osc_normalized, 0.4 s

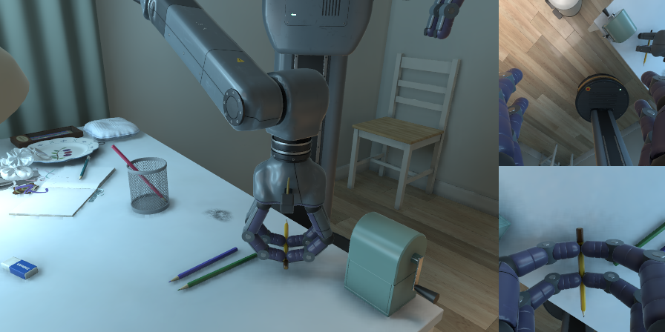R 672 -39 20, 0 0 -100, 2 -100 0, 1, tips 22 -11 155, 22 9 155, -22 10 156, -22 -10 156. L 620 240 382, 0 0 -100, 0 -100 0, 151, tips 22 88 176, 22 -88 176, -22 -88 176, -22 88 176. Camera 1217 -35 402, -92 -11 -38, -13 99 1

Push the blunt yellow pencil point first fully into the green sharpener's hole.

[-0.050, 0.021, 0.039, 0.004, 0.011, -0.416, 1.00, 0.000, 0.000, 0.000, 0.000, 0.000, 0.000, 0.000, 0.000, 0.000, 0.000, 0.000, 0.000, 0.000, 0.000, 0.000, 0.000, 0.000, 0.000, -1.00, 0.000, 0.000, 0.000, 0.000, 0.000, 0.000, 0.000, 0.000, 0.000, 0.000, 0.000, 0.000]
